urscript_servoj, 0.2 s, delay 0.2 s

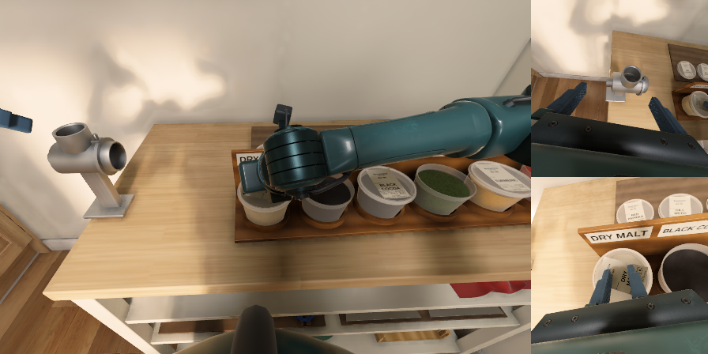R joints 97 25 -95 123 -129 84 91, 454 -17 935, 66 12 -74, 19 -98 1, 28. L joints 30 74 15 124 -98 95 24, 418 381 1090, 70 -10 -71, -14 -99 0, 110. Torso joints 307. Base. Head -2 41. Camera 113 -3 1243, 75 -3 -66, -4 -100 0
servoj([1.6917, 0.4337, -1.6604, 2.1513, -2.2429, 1.4738, 1.5900]) # right
rq_move(190) # right
servoj([0.5187, 1.2946, 0.2562, 2.1595, -1.7116, 1.6599, 0.4132]) # left
rq_move(0) # left
set_torso([0.307])
set_base([0.000, 0.000, 0.0000])
set_head([-0.0363, 0.7191])

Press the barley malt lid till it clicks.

servoj([1.6847, 0.4265, -1.7017, 2.1233, -2.2610, 1.4330, 1.5970]) # right
rq_move(214) # right
servoj([0.5446, 1.3115, 0.2301, 2.1500, -1.6992, 1.6517, 0.4160]) # left
set_torso([0.303])
